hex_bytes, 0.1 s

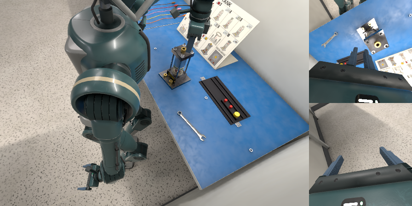R -333 1090 162, -82 57 1, 1 0 100, 110. L 176 419 549, 1 100 -1, 20 0 98, 19. Base. Camera 1568, 7 84 55, 100 -9 0

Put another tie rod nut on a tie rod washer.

800800800800800800000800800800800800800D3984776C800
